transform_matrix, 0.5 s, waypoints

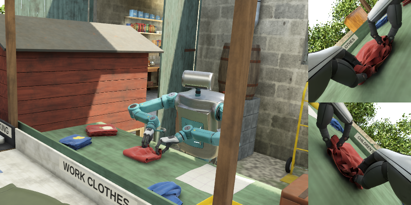R 533 -68 23, 41 20 -89, 80 39 46, 0, tips 16 44 122, 21 56 125, 4 55 124. L 530 57 25, 38 -18 -91, -82 39 -42, 4, tips 17 -40 122, 21 -59 125, 4 -58 124. Base. Camera 1831 1317 718, -68 -70 -20, -72 69 6
right matrix: -0.443 0.796 0.412 0.533 0.896 0.395 0.202 -0.068 -0.002 0.458 -0.889 0.023; gripper: 0.000; thumb: 0.016 0.044 0.122; index: 0.021 0.056 0.125; middle: 0.004 0.055 0.124
left matrix: -0.432 -0.817 0.381 0.530 -0.902 0.393 -0.180 0.057 -0.003 -0.421 -0.907 0.025; gripper: 0.004; thumb: 0.017 -0.040 0.122; index: 0.021 -0.059 0.125; middle: 0.004 -0.058 0.124
base: 0.000 0.000 0.000

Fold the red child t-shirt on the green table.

right matrix: -0.444 0.807 0.389 0.537 0.896 0.399 0.195 -0.068 0.003 0.435 -0.900 0.052; thumb: 0.018 0.063 0.113; index: 0.020 0.040 0.118; middle: 0.005 0.050 0.122
left matrix: -0.433 -0.817 0.381 0.535 -0.901 0.394 -0.179 0.057 -0.004 -0.421 -0.907 0.053; gripper: 0.000; thumb: 0.018 -0.060 0.113; index: 0.020 -0.044 0.118; middle: 0.004 -0.052 0.121
base: 0.001 0.000 0.000
